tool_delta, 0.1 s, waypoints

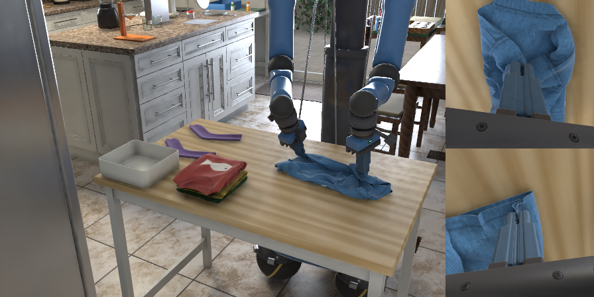R 249 686 1479, 34 87 34, 61 -49 63, 3. L 409 649 1261, 13 98 14, -83 19 -53, 3. Base. Camera 1505, -1 41 91, 100 3 0

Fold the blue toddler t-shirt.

R501490504489500500502 L504517512508498504497 B501500500
